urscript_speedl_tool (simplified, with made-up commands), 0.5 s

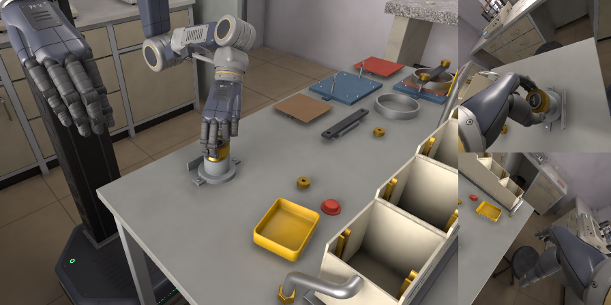R -206 221 419, 0 100 0, 70 0 -71, 96, tips 15 -12 123, 21 106 124, 4 106 125, -13 107 122, -28 104 102. L -34 425 619, 0 100 0, 26 0 97, 53, tips 15 -14 125, 24 -81 126, 6 -81 126, -10 -40 64, -21 -39 57. Base. Camera 506, -1 59 81, 100 1 0

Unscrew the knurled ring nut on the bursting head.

right: speedl(in_tool([0.000, 0.000, 0.000, 0.00, 0.00, 0.00]), a=5)
right: rq_move(0)
right: set_thumb([0.000, 0.000, 0.000])
right: set_index([0.000, 0.000, 0.000])
right: set_middle([0.000, 0.000, 0.000])
right: set_ring([0.000, 0.000, 0.000])
right: set_little([0.000, 0.000, 0.000])
left: speedl(in_tool([0.001, 0.001, -0.002, -0.01, -0.01, -1.84]), a=5)
left: rq_move(157)
left: set_thumb([0.000, -0.004, -0.001])
left: set_index([0.001, 0.006, -0.001])
left: set_middle([0.000, 0.004, -0.001])
left: set_ring([0.000, 0.000, -0.010])
left: set_little([-0.001, -0.002, -0.007])
set_base([0.000, 0.000, 0.000])
